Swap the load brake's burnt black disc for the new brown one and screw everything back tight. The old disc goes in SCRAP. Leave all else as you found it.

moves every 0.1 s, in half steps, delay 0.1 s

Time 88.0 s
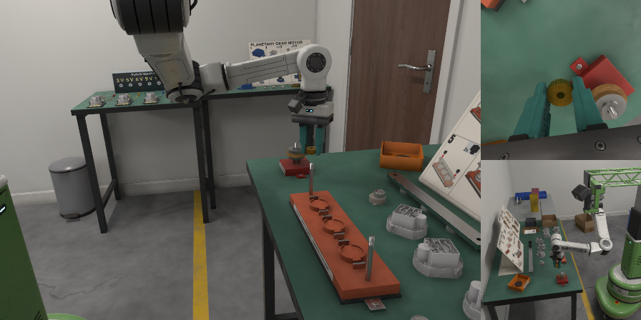C521 R541583477500600500403500522029e459535487

R485476533500402500500e482476512
R487476534500402500500e483478510
R487476534500402500500e483482508
R484476535500402500500e485478508
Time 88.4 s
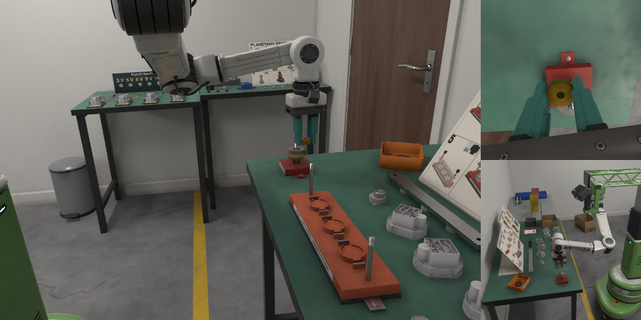C521 R538578484500600500412500453029e456530489

R485478531500404500500e483478508
R488484530500410500500e485490502
R489500524500428500500e489510495
R491518516500448500500e491522489
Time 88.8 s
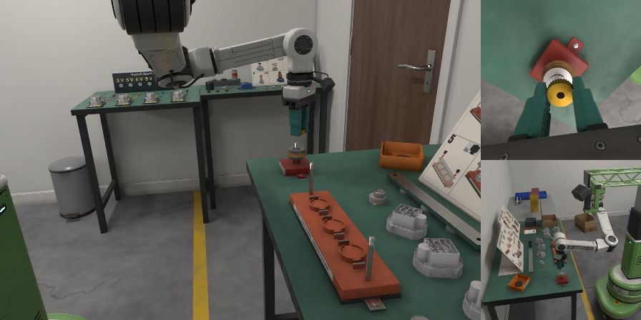C521 R535575490500600500452500412029e453528489

R495528509500472500500e494520490
R499528504500490500500
R500516500
R500504500
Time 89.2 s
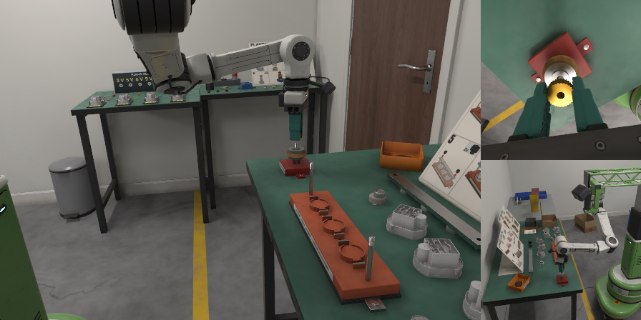C521 R534581492500600500469500405029e452531488

hold
hold
R501500498
R501502498
R501504498
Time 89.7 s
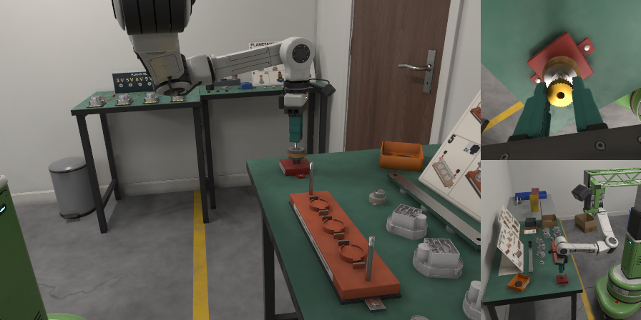C521 R534581492500600500468500405029e452532488

R498506499
R498508499500498500500
R500512500
R500514500
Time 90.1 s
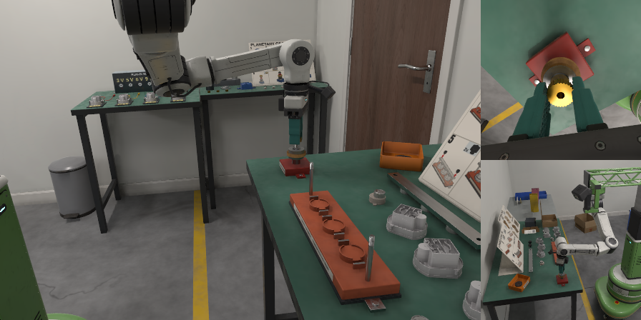C521 R534584492500600500469500405029e452533487

R500512500
R500506500
hold
hold
R500502500500548500500
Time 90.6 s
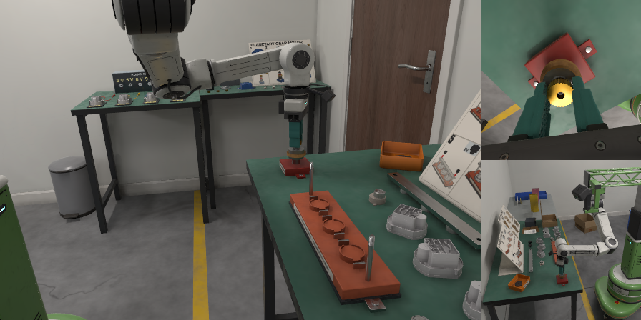C521 R534585492500600500469500405029e452533487

R500502500500594500500e496468515
R500502500500614500500
R500502500500616500500e499460518
R501502498500616500500
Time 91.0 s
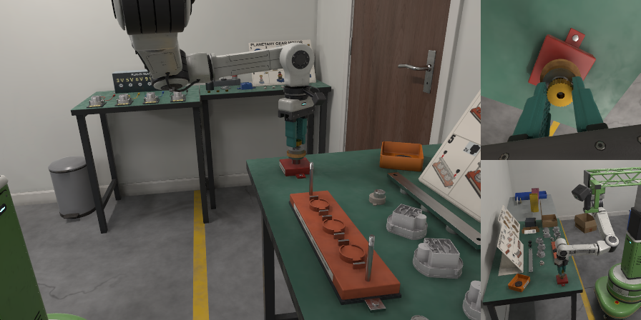C521 R534585492500600500413500450029e452526490

R501500498500616500500
R499500498500616500500e501466513
R498500499500616500500
R498500499500616500500
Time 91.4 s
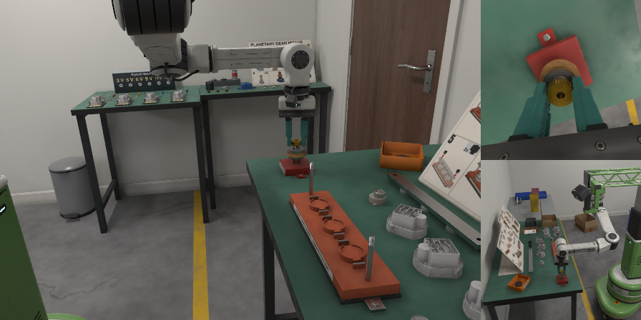C521 R534585492500600500405500532029e452520493

R498500499500616500500e502472509
R498500499500616500500
R498500499500616500500e502470509
R498500499500616500500
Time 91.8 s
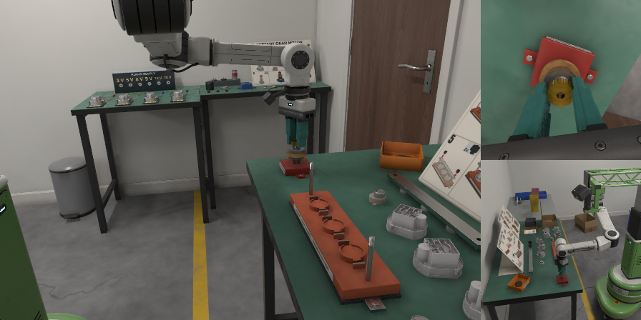C521 R535585492500600500460500592029e453514494

R498500499500614500500
R498500499500614500500e505476505
R498500499500616500500
R498500499500616500500
